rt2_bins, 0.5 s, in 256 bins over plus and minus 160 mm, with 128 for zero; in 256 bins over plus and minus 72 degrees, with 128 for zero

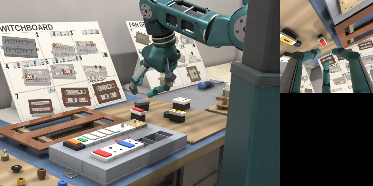R 372 206 100, 43 33 -84, 19 88 44, 37, tips 0 -27 152, 23 13 152, -23 13 152. Base. Camera -674 336 340, 97 -11 -23, -11 -99 4

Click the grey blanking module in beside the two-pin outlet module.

0 201 115 104 92 163 190 192 128 128 128 128 128 128 128 128 128 128 128 128
